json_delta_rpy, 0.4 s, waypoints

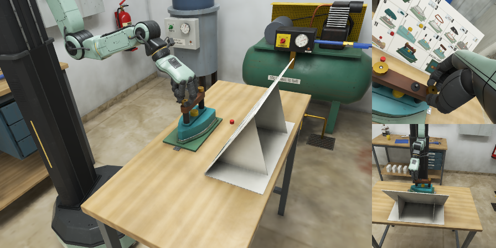R 604 -161 983, 0 1 -100, 88 -47 0, 15, tips 18 39 148, 31 73 149, 8 72 149, -13 51 67. Base. Camera 810 -1003 1433, -20 82 -54, 98 20 -7

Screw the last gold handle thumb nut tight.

{"arm": {"position": {"x": 1.4, "y": 0.1, "z": 0.1}, "rotation": {"roll": 0.0, "pitch": 0.2, "yaw": -29.9}, "grip": 0.00, "thumb": {"thumb_x": 6.0, "thumb_y": 24.0, "thumb_z": -8.0}, "index": {"index_x": -2.0, "index_y": -10.0, "index_z": -3.0}, "middle": {"middle_x": 0.1, "middle_y": -9.8, "middle_z": -4.5}, "ring": {"ring_x": 0.0, "ring_y": 0.0, "ring_z": -0.1}}, "base": {"forward": -0.1, "left": 0.0, "turn_left": 0.0}}
